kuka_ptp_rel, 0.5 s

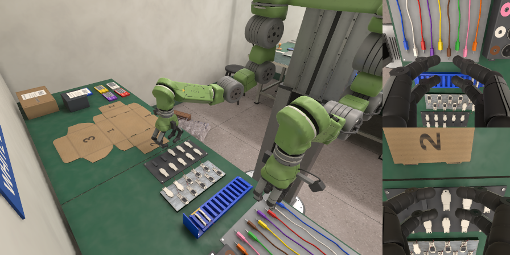R joints 13 -9 66 51 128 137 -66, 505 -298 49, 0 0 -100, -100 0 0, 27, tips 19 -22 131, 18 22 130, -18 21 131, -18 -21 130. L joints -3 -12 88 42 105 165 -72, 505 172 163, 0 0 -100, 100 0 0, 18, tips 18 17 147, 18 -17 146, -18 -17 146, -18 17 146. Torso joints 666. Base. Camera 897 277 636, -55 -60 -59, -75 66 2

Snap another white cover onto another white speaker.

R: PTP_REL {A1 -0.18, A2 0.82, A3 -6.88, A4 2.37, A5 4.80, A6 -7.32, A7 4.56}
L: GRIP(18.3)
